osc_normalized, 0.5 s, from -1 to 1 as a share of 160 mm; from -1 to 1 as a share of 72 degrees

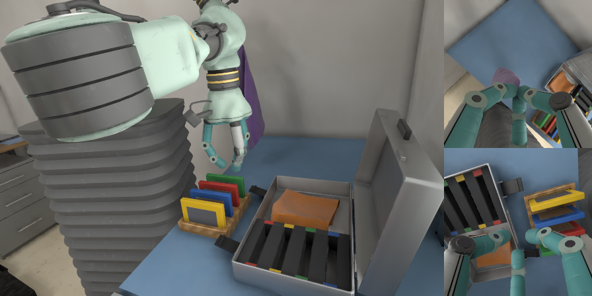R 380 -213 992, 0 0 -100, -46 89 0, 23, tips 0 -19 146, 17 10 146, -17 10 147. L 378 228 1226, 53 -1 -85, 73 -51 46, 0, tips 0 7 146, 9 -4 147, -6 -2 147. Base. Camera 444 -685 1204, -16 92 -35, 99 13 -11

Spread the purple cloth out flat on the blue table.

[0.001, -0.001, -0.001, 0.000, 0.000, 0.000, 0.61, 0.000, 0.000, 0.000, 0.000, 0.000, 0.000, 0.000, 0.000, 0.000, -0.116, -0.589, -0.001, -0.070, 0.019, -0.022, 1.00, 0.000, 0.000, 0.000, 0.000, 0.000, 0.000, 0.000, 0.000, 0.000, 0.000, 0.000, 0.000]
